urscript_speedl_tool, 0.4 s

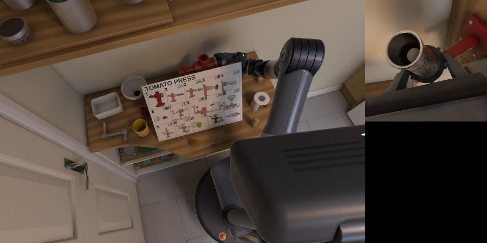R 120 813 657, -92 17 36, 7 96 -27, 76. Base. Camera 974, -6 91 40, 100 7 0

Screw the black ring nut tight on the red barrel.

speedl(in_tool([-0.002, -0.007, 0.002, -1.06, 0.01, 1.37]), a=5)
rq_move(102)
set_base([0.000, 0.000, 0.000])
